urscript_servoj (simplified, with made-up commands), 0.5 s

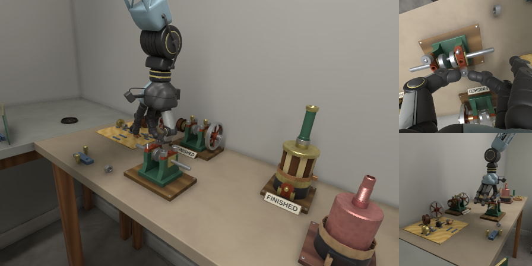R joints 12 29 1 119 0 32 -73, 608 -116 976, 0 0 -100, 48 88 0, 12, tips 0 -21 158, 30 99 174, 0 14 160, -30 100 174. Torso joints 567. Base. Camera 68 -464 1253, 87 35 -36, 40 -91 9
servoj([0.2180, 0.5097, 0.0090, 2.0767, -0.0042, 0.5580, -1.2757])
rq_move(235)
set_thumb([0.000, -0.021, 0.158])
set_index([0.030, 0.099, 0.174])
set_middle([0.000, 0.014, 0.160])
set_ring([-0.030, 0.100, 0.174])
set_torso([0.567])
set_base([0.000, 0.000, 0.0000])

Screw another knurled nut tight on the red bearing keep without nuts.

servoj([-0.0030, 0.5515, -0.2549, 2.0252, 0.1892, 0.6576, -0.4588])
rq_move(255)
set_thumb([0.000, -0.017, 0.156])
set_index([0.030, 0.095, 0.176])
set_middle([0.000, 0.008, 0.157])
set_ring([-0.030, 0.097, 0.176])
set_base([0.000, 0.000, 0.0003])
